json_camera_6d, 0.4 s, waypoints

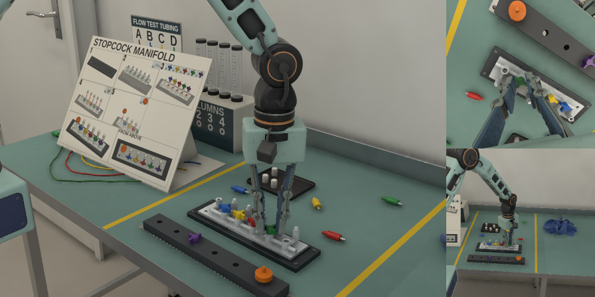R 82 125 872, 1 92 40, -100 3 -4, 21. Base. Camera 520, -1 -92 -40
{"arm": {"position": [0.082, 0.125, 0.872], "rotation": [0.052, 0.400, -0.915, -0.999, 0.028, -0.045], "gripper": 0.021}, "base": [0.000, 0.000, 0.000]}

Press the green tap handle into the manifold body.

{"arm": {"position": [0.082, 0.126, 0.873], "rotation": [0.052, 0.396, -0.917, -0.999, 0.027, -0.045], "gripper": 0.035}, "base": [0.000, 0.000, 0.000]}
